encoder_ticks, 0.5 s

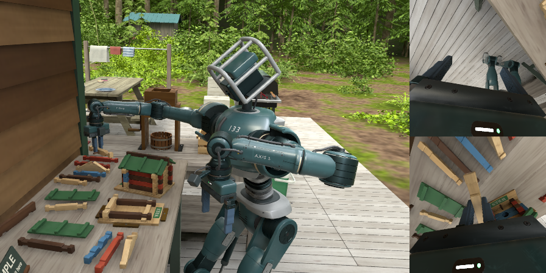R joints 90 66 -82 65 -93 98 65, 490 -528 170, -1 1 -100, -92 -40 1, 18. L joints 142 76 -127 117 106 -97 38, 362 357 238, 0 0 -100, 0 -100 0, 110. Torso joints 384. Base. Camera 810 1085 722, -46 -84 -29, -88 47 4
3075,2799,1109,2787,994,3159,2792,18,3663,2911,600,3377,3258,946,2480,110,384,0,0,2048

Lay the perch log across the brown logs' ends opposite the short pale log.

3104,2697,1126,2816,998,3203,2533,0,3663,2911,600,3377,3258,946,2480,110,384,0,0,2048
